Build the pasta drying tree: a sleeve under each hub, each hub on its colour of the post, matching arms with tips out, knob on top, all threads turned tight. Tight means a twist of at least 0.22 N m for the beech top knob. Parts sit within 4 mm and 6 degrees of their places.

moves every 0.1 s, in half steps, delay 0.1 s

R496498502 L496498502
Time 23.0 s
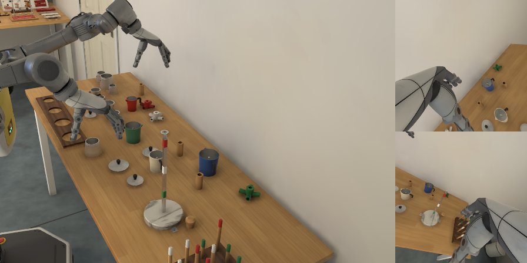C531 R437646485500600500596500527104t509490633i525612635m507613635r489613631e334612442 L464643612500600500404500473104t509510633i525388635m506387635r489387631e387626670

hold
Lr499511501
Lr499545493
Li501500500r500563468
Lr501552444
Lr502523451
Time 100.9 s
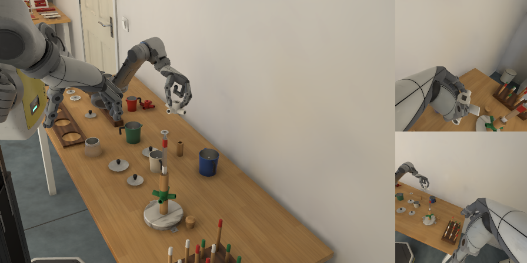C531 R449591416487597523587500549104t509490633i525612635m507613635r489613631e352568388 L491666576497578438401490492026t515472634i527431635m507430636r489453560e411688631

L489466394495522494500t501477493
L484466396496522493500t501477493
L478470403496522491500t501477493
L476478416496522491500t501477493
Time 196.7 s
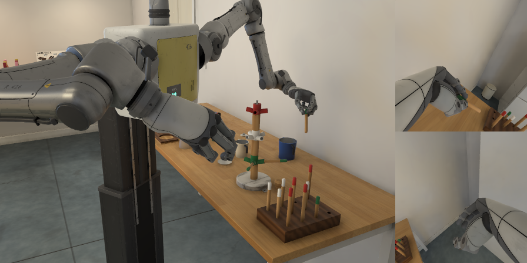C519 R511563405538577552580501440030t515528634i525573636m507574635r489543572e389540415 L619611623487558420402502517002t517460634i526443635m507440636r489454560e560506669

L432586567477494530500t499488496
L428588562477496530500t499488496
L427590556478498532500t499488496
L425592550479500533500t499488496m499509495e499604510
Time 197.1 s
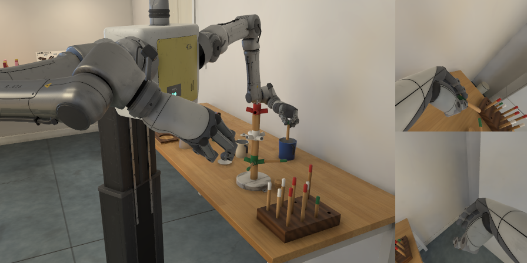C519 R511563405538577552580501440030t515528634i525573636m507574635r489543572e389540415 L604628636481540410402484514002t517460634i526443635m507440636r489454560e561524673

L425592542479502538500t499488496
L427592534480504542500t499488496
L433586525482508545500t499488496
L442574514483510547500t499489496i499503499m500508496
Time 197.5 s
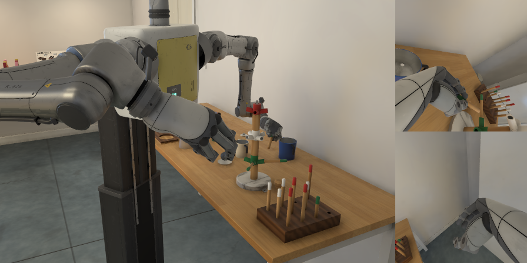C519 R511563405538577552580501440030t515528634i525573636m507574635r489543572e389540415 L589646644471519406411460520002t517460634i526443635m507441635r489454560e560546675

L460554505488512544500t499491497i499502499
L473536499493510536500t498492498i499501500m499507497
L488518496495508525500t498491497i499502499
L492508496497506517500t498492498i500502500
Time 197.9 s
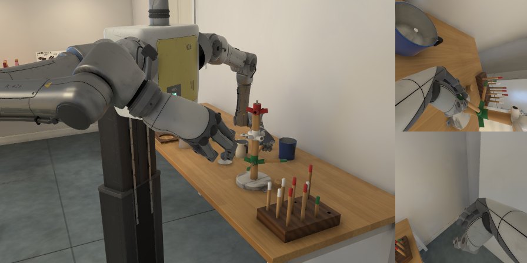C519 R511563405538577552580501440030t515528634i525573636m507574635r489543572e389540415 L581656645461500408427439530003t517461634i525442635m506441635r489454560e559564672

L496502498t498492498m500507497
L497500499499502503500t498492498
Lt498492497i499502499
Lt498491497
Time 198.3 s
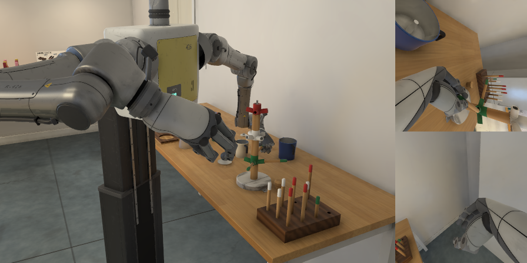C519 R511563405538577552580501440030t515528634i525573636m507574635r489543572e389540415 L580657645459497409432435533003t517461634i526443635m506441636r489454560e559567671

Lr500502501
Lm500506497
hold
Lr500502501
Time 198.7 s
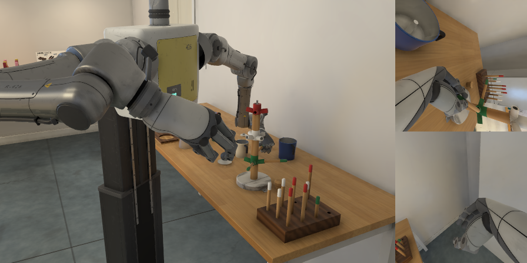C519 R511563405538577552580501440030t515528634i525573636m507574635r489543572e389540415 L580657645459497409432435533003t517460634i525443635m506441636r489455561e559567671

hold
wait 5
L497500495503496498500
L493502490506494498500
L492502488506494498500
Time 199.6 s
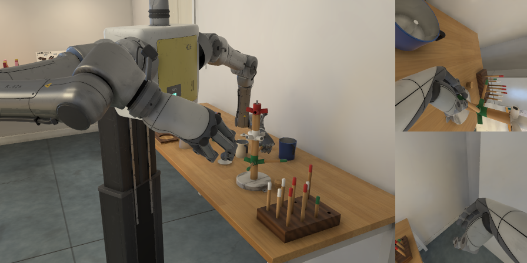C519 R511563405538577552580501440030t515528634i525573636m507574635r489543572e389540415 L580657644460498408431435532003t517460634i525443635m507441636r489457562e559566671

L492502488505494497500
L493502490
L494504492502498499500
L496502493503500498500
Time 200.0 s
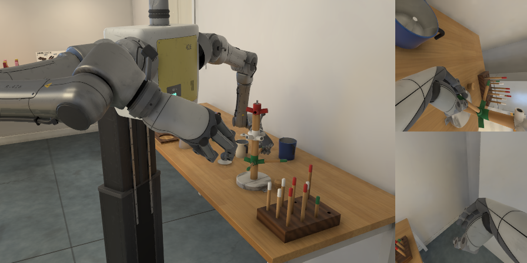C519 R511563405538577552580501440030t515528634i525573636m507574635r489543572e389540415 L579658641463501407429435527003t517460634i525443635m507441636r489457562e559563672

L496498493505498497500
L492486496514494493500
L486474497524492489500
L483468497527492490500
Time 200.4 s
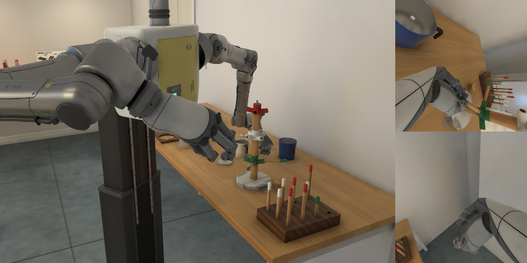C519 R511563405538577552580501440030t515528634i525573636m507574635r489543572e389540415 L579658640465507406427436522003t517460634i525442635m507440636r489457562e559558673

L484470494522492490500
L489482495513496494500
hold
L500500500500500500500
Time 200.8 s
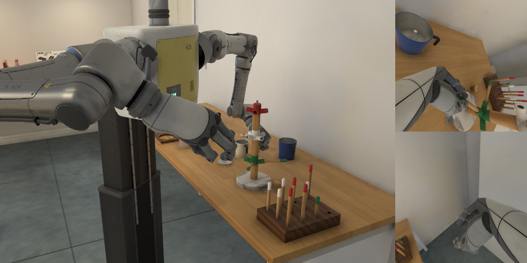C519 R511563405538577552580501440030t515528634i525573636m507574635r489543572e389540415 L576653639471523407422438509003t517460634i525442635m507440636r489457562e559544676

hold
L497498499
L493498490
L490500478502500499500
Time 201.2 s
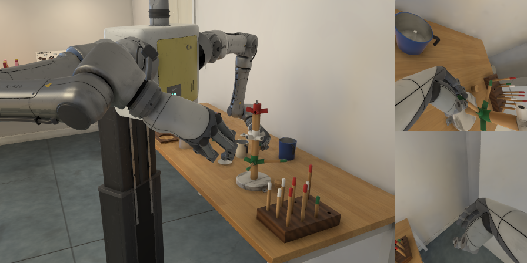C519 R511563405538577552580501440030t515528634i525573636m507574635r489543572e389540415 L577653639471523407422438509003t517460634i525442635m507440636r489457562e559543676

L491502475
L492502481
L495500489
hold
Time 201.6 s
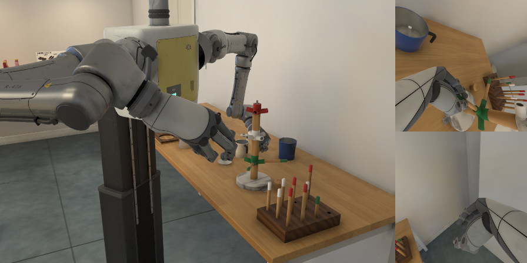C519 R511563405538577552580501440030t515528634i525573636m507574635r489543572e389540415 L575654635471524407422438508003t517460634i525443635m507441635r489457562e559543676

hold
hold
Lt501494498m500504498r500501501
Lt500498500i500501500m500501500r500501500
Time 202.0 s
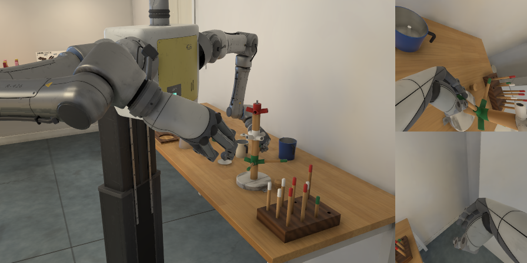C519 R511563405538577552580501440030t515528634i525573636m507574635r489543572e389540415 L575654635471524407422438508003t517460634i525442635m506441635r489457562e559543676

Lt500501500i500499500m500499500r500499500
Lr500499499
Li500499500m500499500
Lt500500499i500499500m500499500
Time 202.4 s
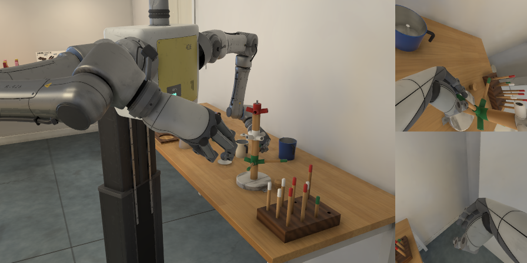C519 R511563405538577552580501440030t515528634i525573636m507574635r489543572e389540415 L575654634471524407422438508006t516462634i526441635m507440635r489457562e559543675

L498500501t500503500i500497500m500497500
Lt499507500i500490500m500491500r500500503
Lt498510500i500487500m500488500r500501506
Lr500500507
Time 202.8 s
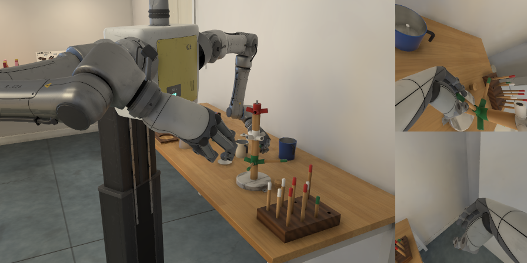C519 R511563405538577552580501440030t515528634i525573636m507574635r489543572e389540415 L575654634471524407422438508017t516467634i526434635m507433635r489457563e559543675

Lt499504500r500500506
Lr500499504
L499498506
L508494526
